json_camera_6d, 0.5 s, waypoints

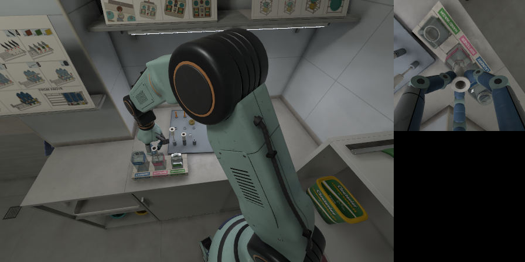R -189 80 658, -2 68 73, -90 31 -31, 15, tips 0 -15 146, 15 8 146, -13 8 146. Base. Camera 1561, 0 -65 -76
{"arm": {"position": [-0.189, 0.080, 0.658], "rotation": [0.432, 0.666, -0.608, -0.902, 0.307, -0.305], "gripper": 0.015, "thumb": [0.000, -0.015, 0.146], "index": [0.015, 0.008, 0.146], "middle": [-0.013, 0.008, 0.146]}, "base": [0.000, 0.000, 0.000]}

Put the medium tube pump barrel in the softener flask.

{"arm": {"position": [-0.189, 0.099, 0.679], "rotation": [0.432, 0.668, -0.606, -0.902, 0.306, -0.306], "gripper": 0.000, "thumb": [0.000, -0.006, 0.141], "index": [0.002, 0.001, 0.139], "middle": [0.001, 0.002, 0.139]}, "base": [0.000, 0.000, 0.000]}
